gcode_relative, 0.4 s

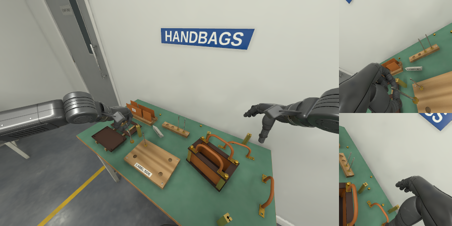R 422 -306 1104, 17 0 -98, 98 0 17, 96, tips 15 -12 123, 21 106 124, 4 106 125, -13 107 122, -28 104 102. L 455 213 1047, 10 -3 -99, -96 27 -10, 0, tips 18 -36 106, 19 -53 108, 7 -45 63, -10 -42 56, -22 -42 51. Base. Camera 94 4 1409, 79 4 -61, 4 -100 0

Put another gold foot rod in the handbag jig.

T2 G91 G1 X-4.6 Y4.1 Z-68.7 A0.0 B0.0 C0.0 S0.1
